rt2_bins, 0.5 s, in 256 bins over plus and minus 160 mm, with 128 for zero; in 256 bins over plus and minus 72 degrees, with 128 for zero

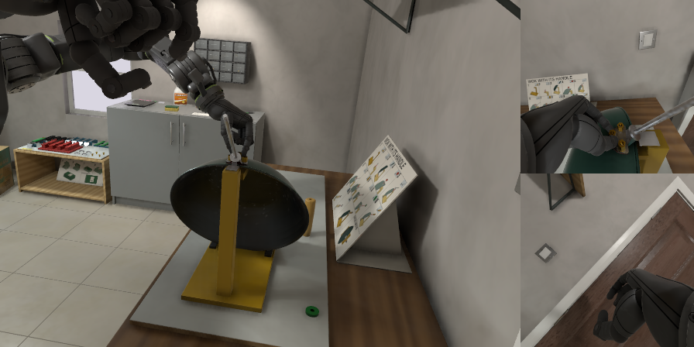R 602 -279 509, 64 0 -77, 77 0 64, 11, tips 14 23 91, 14 56 92, 5 36 62, -8 34 55, -17 33 50. L 565 216 315, 20 -49 -85, -92 -38 0, 1, tips 12 -29 104, 14 -48 106, 5 -37 62, -8 -34 55, -18 -33 50. Base. Camera 701 -532 538, -11 94 -33, 99 15 8

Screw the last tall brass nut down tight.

0 128 128 128 128 128 128 221 128 128 128 128 128 128 128 128 128 128 128 128 128 128 128 130 129 128 128 128 58 255 127 127 128 128 129 129 128 128 125 127 127 126 128 127 126 128 128 128
